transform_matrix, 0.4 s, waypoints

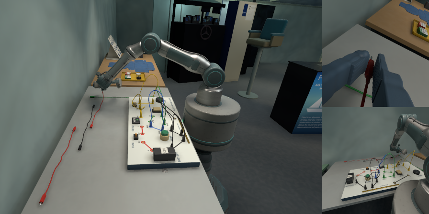R 801 -73 91, 48 -76 -43, -83 -56 6, 12. Base. Camera 105 1207 629, 17 -88 -44, -97 -22 7
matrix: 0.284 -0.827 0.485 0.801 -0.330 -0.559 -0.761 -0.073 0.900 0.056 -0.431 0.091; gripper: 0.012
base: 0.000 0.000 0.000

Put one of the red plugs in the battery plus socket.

matrix: 0.325 -0.849 0.416 0.740 -0.517 -0.528 -0.674 -0.015 0.792 0.004 -0.611 0.160; gripper: 0.008
base: 0.000 0.001 0.000
